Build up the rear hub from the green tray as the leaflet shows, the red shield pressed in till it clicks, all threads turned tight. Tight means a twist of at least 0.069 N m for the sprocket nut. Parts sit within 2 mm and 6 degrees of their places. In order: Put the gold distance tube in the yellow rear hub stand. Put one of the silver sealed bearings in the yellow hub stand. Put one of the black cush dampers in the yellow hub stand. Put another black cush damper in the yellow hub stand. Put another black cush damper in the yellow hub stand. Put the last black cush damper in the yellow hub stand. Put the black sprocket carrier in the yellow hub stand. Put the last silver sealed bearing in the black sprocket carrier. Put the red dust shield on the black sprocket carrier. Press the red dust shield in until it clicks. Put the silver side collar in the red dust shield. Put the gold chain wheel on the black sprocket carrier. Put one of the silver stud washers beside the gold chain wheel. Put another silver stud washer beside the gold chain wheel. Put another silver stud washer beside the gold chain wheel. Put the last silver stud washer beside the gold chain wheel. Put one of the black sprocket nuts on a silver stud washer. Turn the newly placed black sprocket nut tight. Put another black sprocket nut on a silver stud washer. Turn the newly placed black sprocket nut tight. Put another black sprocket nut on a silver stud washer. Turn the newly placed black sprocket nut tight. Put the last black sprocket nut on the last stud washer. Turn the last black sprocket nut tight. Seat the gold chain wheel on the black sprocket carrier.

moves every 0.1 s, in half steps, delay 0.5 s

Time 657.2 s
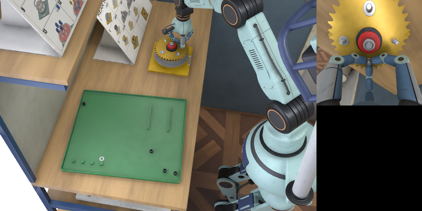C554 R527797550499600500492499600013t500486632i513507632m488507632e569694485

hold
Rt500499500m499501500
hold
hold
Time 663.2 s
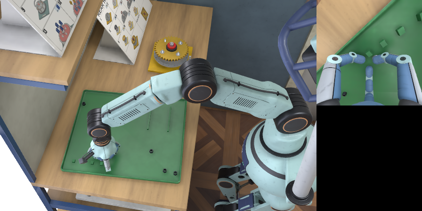C554 R456815412499600500474500597021t500481632i515508631m483510633e532710423

R500496500i504502503
R499492501i504502503
R499490501
Ri500499500
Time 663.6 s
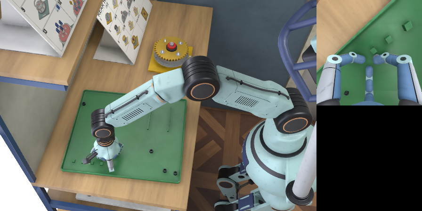C554 R459815412499600500474500597021t500481632i515509631m484509633e533708423

Ri498499499
hold
Ri498499499
R500496500
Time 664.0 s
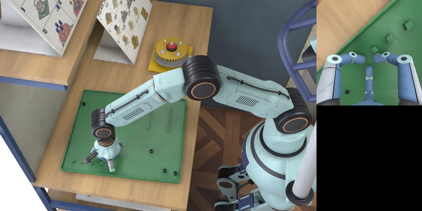C554 R460814412500600500474500597023t500481632i518511634m483510633e534707423

R499482499
R499468499
R500464500
R499468501
R499480501
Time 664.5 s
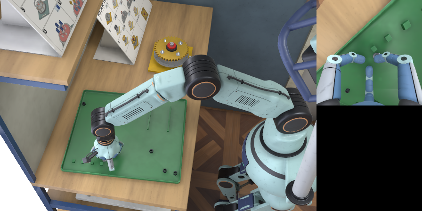C554 R459814412500600500474500597023t500481632i517510633m483510633e534707424

hold
hold
hold
hold
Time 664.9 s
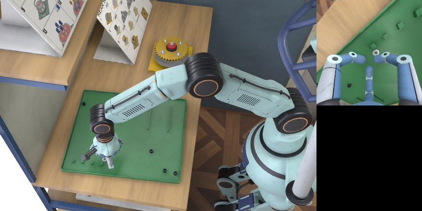C554 R459808412500600500474500597023t500481632i517510633m483510633e536704424

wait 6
R500506500501500499500
R499512499
R499522499
R500530500
R500534500
R500532500
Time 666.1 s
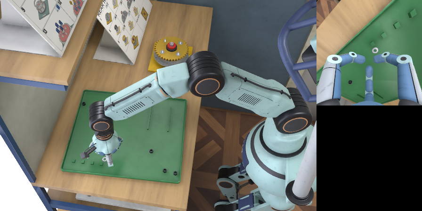C554 R459805412500600500474500597023t500481632i517510633m483510633e536703424

R500526500
R500516500
R503508500
R506506500
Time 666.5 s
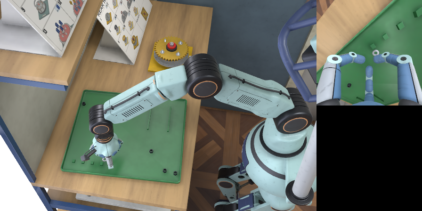C554 R459810412500600500474500597023t500481632i517510633m483510633e535706423

R507506499i502501502
R508506501
R508504501i503502503
R507504502
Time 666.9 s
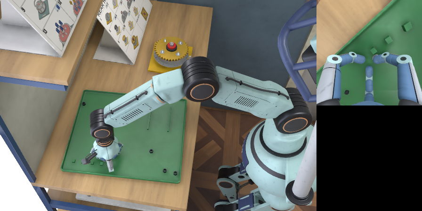C554 R459815412500600500474500597022t500481632i516509632m483510633e533708423

R503500500
R500496500i504503504
R499492499
R497490500
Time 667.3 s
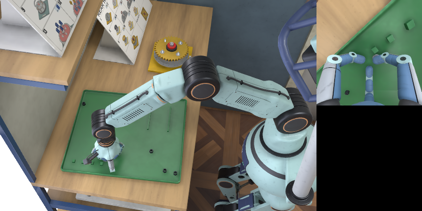C554 R460815412500600500474500597021t500481632i515508631m484509632e534707423

Ri501501501
Ri498499499
Ri498499498
hold
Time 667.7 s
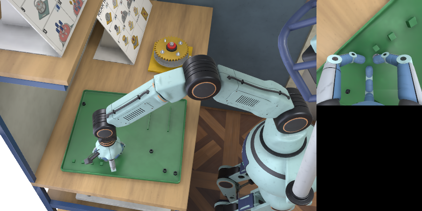C554 R461815412500600500474500597022t500481632i516509632m483510633e534707423

R500496500500498500500i499499499
R491482502500486500500
R483468505500472500500
R478466506500468500500
R478470506499468499500
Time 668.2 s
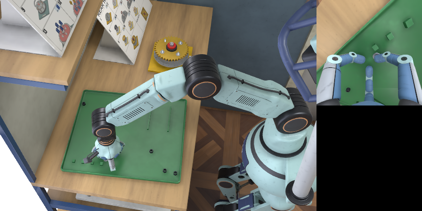C554 R460814412500600500474500597023t500481632i518511634m483510633e534706423

R487484503499480499500
hold
hold
hold
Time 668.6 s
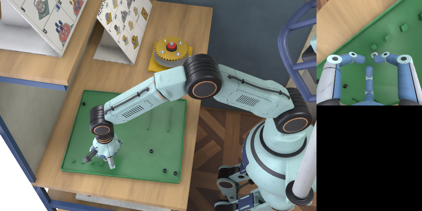C554 R459810413500600500464500593023t500481632i517510633m483510633e534706424

hold
hold
hold
hold
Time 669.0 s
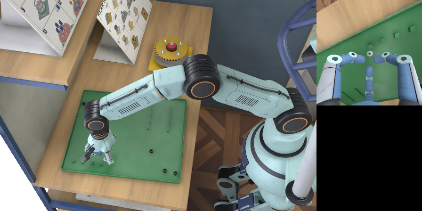C554 R456806413501600500450500587023t500481632i517510633m483510633e534707424

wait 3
R497504500
R497510500
R499522501501500501500
R500530500
R500534500
R500532500
R500524500
R500514500
